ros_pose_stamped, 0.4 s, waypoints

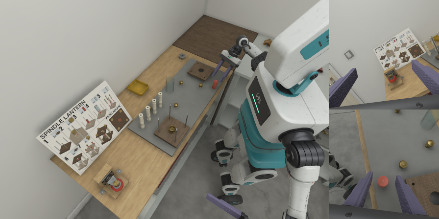R 191 -399 119, 41 30 -86, 59 -81 0, 54. L 418 418 315, 83 -55 -7, -53 -75 -40, 128. Base. Camera 553 500 1012, -1 -58 -82, -100 0 2
right_pose: {position: {x: 0.1905, y: -0.3985, z: 0.1186}, orientation: {x: -0.918, y: -0.296, z: -0.249, w: 0.083}}
right_gripper: {position: 0.0537}
left_pose: {position: {x: 0.4179, y: 0.4182, z: 0.3149}, orientation: {x: 0.642, y: -0.350, z: 0.679, w: 0.060}}
left_gripper: {position: 0.1280}
base: {forward: 0.0000, left: 0.0000, turn_left: 0.000}

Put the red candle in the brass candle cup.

right_pose: {position: {x: 0.1915, y: -0.3977, z: 0.0720}, orientation: {x: -0.918, y: -0.297, z: -0.249, w: 0.082}}
base: {forward: -0.0001, left: 0.0000, turn_left: 0.000}
